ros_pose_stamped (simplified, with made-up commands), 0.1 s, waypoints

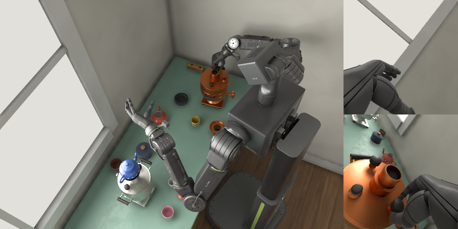R 517 -327 233, 1 2 -100, 62 79 2, 17, tips 12 18 104, 13 58 105, 5 37 59, -8 33 53, -18 33 48. L 453 277 639, 68 -73 2, -70 -65 -30, 81, tips 13 10 103, 18 -89 104, 3 -90 105, -11 -90 102, -24 -88 86. Base. Camera -231 704 1748, 41 -35 -84, -74 -66 -9
right_pose: {position: {x: 0.5166, y: -0.3270, z: 0.2325}, orientation: {x: 0.327, y: 0.945, z: 0.010, w: 0.001}}
right_gripper: {position: 0.0166}
right_thumb: {thumb_x: 0.0123, thumb_y: 0.0183, thumb_z: 0.1040}
right_index: {index_x: 0.0125, index_y: 0.0582, index_z: 0.1053}
right_middle: {middle_x: 0.0055, middle_y: 0.0369, middle_z: 0.0593}
right_ring: {ring_x: -0.0080, ring_y: 0.0330, ring_z: 0.0529}
right_little: {little_x: -0.0180, little_y: 0.0335, little_z: 0.0478}
left_pose: {position: {x: 0.4532, y: 0.2766, z: 0.6392}, orientation: {x: 0.593, y: -0.374, z: 0.688, w: 0.185}}
left_gripper: {position: 0.0806}
left_thumb: {thumb_x: 0.0126, thumb_y: 0.0103, thumb_z: 0.1033}
left_index: {index_x: 0.0177, index_y: -0.0890, index_z: 0.1043}
left_middle: {middle_x: 0.0033, middle_y: -0.0895, middle_z: 0.1053}
left_ring: {ring_x: -0.0106, ring_y: -0.0901, ring_z: 0.1021}
left_little: {little_x: -0.0237, little_y: -0.0879, little_z: 0.0857}
base: {forward: 0.0000, left: 0.0000, turn_left: 0.000}

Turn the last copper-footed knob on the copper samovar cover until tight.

right_pose: {position: {x: 0.5168, y: -0.3269, z: 0.2334}, orientation: {x: 0.327, y: 0.945, z: 0.010, w: 0.001}}
right_gripper: {position: 0.0123}
right_thumb: {thumb_x: -0.0025, thumb_y: 0.0225, thumb_z: 0.1039}
right_index: {index_x: 0.0280, index_y: 0.0533, index_z: 0.1054}
right_middle: {middle_x: 0.0055, middle_y: 0.0369, middle_z: 0.0594}
right_ring: {ring_x: -0.0081, ring_y: 0.0330, ring_z: 0.0521}
right_little: {little_x: -0.0178, little_y: 0.0335, little_z: 0.0479}
left_pose: {position: {x: 0.4534, y: 0.2765, z: 0.6392}, orientation: {x: 0.593, y: -0.375, z: 0.688, w: 0.185}}
base: {forward: -0.0002, left: 0.0007, turn_left: -0.001}
